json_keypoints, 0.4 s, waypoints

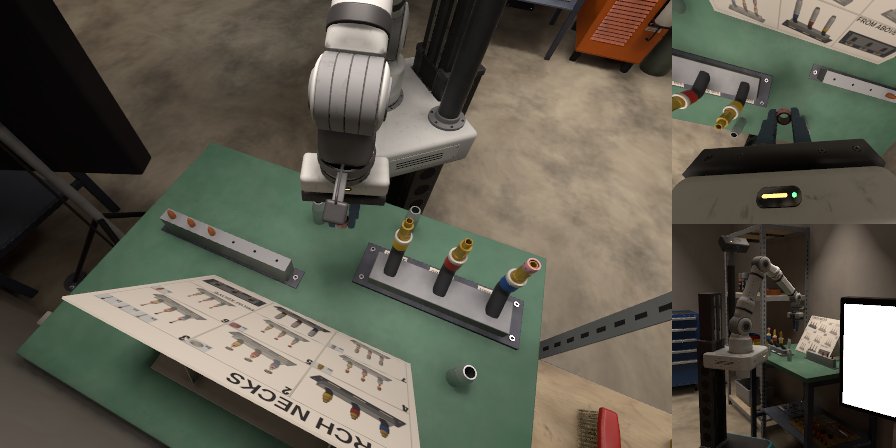R 285 405 196, 0 -1 -100, 93 -37 1, 19. Base. Camera 384 658 609, -18 -51 -84, -95 32 1
{"arm": {"points": [284.1, 406.0, 316.5, 266.3, 412.4, 196.3, 302.8, 397.6, 196.6]}, "base": [0.0, 0.0, 0.000]}

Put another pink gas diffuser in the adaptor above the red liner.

{"arm": {"points": [146.8, 472.8, 331.3, 137.1, 473.9, 211.3, 156.9, 470.9, 211.4]}, "base": [0.0, 0.0, -0.001]}
